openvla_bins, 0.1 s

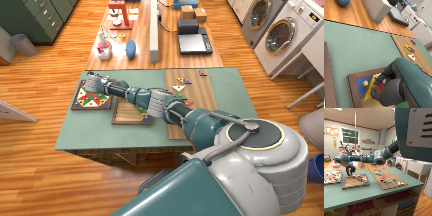R -228 -81 791, 1 50 87, 72 -61 34, 1, tips 15 34 125, 16 57 126, 6 43 69, -10 41 61, -21 40 56. Base. Head -32 60. Camera 694, 0 -49 -87

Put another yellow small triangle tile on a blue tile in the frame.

128 128 129 128 128 128 0 128 128 128 128 128 128 128 128 128 128 128 128 128 128 128 128 128 128 128 128
